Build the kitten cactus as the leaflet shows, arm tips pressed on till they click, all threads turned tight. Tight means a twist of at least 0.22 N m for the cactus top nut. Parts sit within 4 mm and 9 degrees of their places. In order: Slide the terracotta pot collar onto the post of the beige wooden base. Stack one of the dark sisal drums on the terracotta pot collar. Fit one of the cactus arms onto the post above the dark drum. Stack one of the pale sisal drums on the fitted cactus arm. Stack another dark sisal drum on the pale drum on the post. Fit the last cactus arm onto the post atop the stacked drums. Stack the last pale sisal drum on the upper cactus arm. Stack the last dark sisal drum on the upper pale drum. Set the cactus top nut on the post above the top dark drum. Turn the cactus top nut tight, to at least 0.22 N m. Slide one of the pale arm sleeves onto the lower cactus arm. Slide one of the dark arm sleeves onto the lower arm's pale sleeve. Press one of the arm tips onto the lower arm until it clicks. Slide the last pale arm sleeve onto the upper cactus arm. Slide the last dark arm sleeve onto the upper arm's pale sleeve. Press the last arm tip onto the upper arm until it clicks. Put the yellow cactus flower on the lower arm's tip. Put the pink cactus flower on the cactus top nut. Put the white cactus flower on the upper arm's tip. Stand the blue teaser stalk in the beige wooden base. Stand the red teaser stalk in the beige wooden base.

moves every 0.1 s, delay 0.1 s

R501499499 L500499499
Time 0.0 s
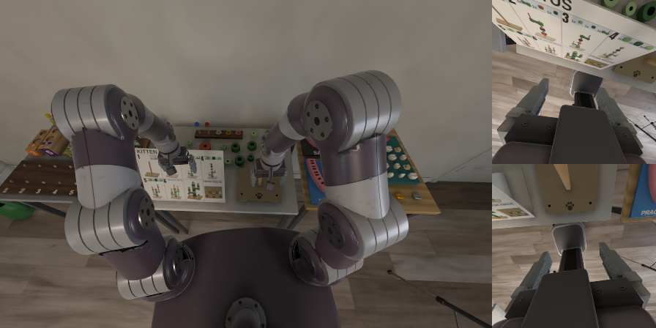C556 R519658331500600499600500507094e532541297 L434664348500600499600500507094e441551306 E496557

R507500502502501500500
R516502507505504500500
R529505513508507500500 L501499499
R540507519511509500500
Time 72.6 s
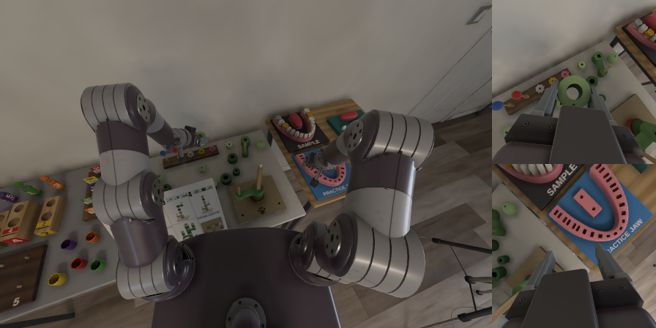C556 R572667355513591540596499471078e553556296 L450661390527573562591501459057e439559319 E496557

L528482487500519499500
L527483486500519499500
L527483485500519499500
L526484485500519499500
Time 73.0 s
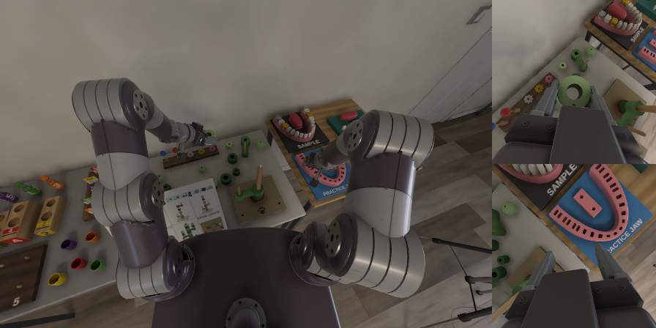C556 R572667355513591540596499471078e553556296 L462653385544573552576501435057e441554315 E496557

L526485485500519500500
L525485484500519500500
L525485484500519499500
L525486484500519499500
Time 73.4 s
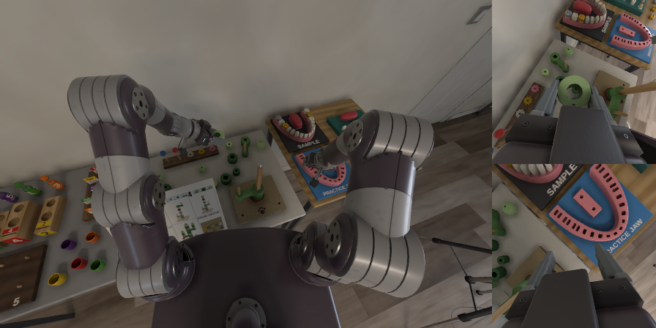C556 R572667355513591540596499471078e553556296 L473647378556573538555501417057e444551312 E496557

L524487483499519500500
L523488483499519500500
L523489483500519499500
L522490482500519499500
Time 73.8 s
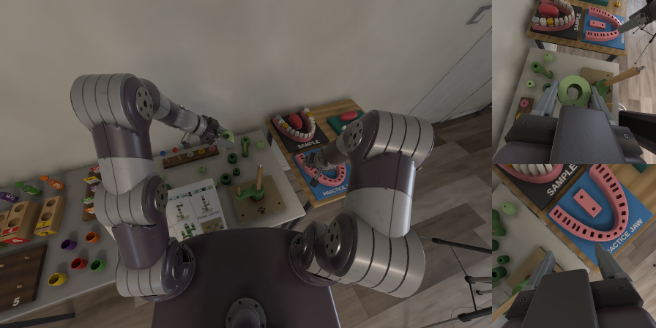C556 R572667355513591540596499471078e553556296 L483642371565574520529500404057e447549311 E496557

L521491482500518500500
L521492482500519500500
L519493483500518499500
L511496489500511499500
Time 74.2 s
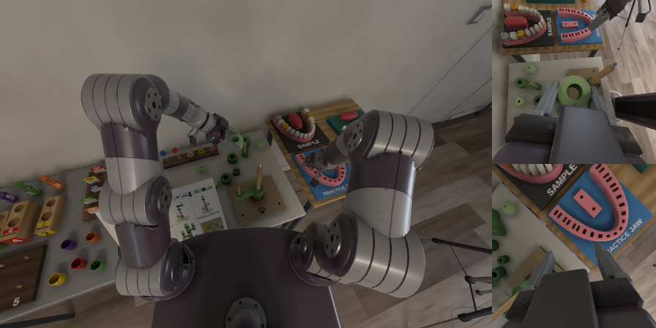C556 R572667355513591540596499471078e553556296 L492639364568574501501500400057e450549311 E496557

L503498496
hold
hold
hold
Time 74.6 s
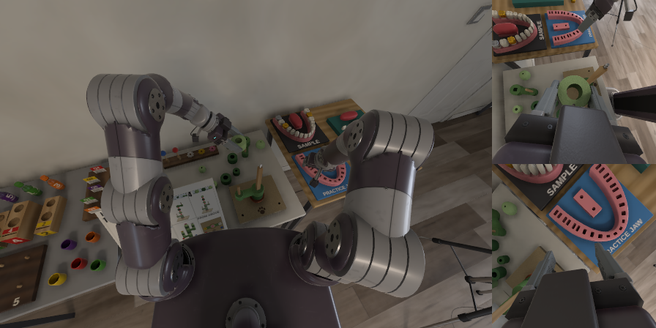C556 R572667355513591540596499471078e553556296 L494638362568573497495500400057e452550312 E496557

L508497491500508500500
L516495484500516500500
L518495482500519500500
L517495482500518500500
